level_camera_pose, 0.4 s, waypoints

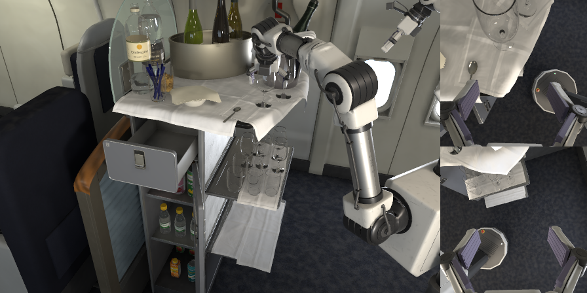R 628 450 1384, -48 86 16, 47 10 88, 96. L 166 494 1138, 15 89 44, 96 -1 -29, 96. Camera 1804, 1 55 84, 100 -2 0
R657612596452586516547510588096 L542624535515589544596499471096

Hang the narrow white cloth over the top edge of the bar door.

L538625533517588545596495473096
